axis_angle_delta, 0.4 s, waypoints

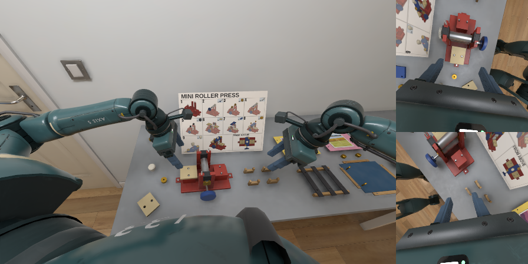R 439 -111 213, 1 35 -94, 100 0 1, 46. L 373 184 203, 12 -31 -94, -93 -36 0, 84. Base. Camera 107 26 598, 68 23 -70, 32 -95 0

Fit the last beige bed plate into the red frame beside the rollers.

right position: 0.0 0.0 0.0
left position: -7.2 4.6 -6.2; rotation: 0.06 0.02 -1.00 24.0
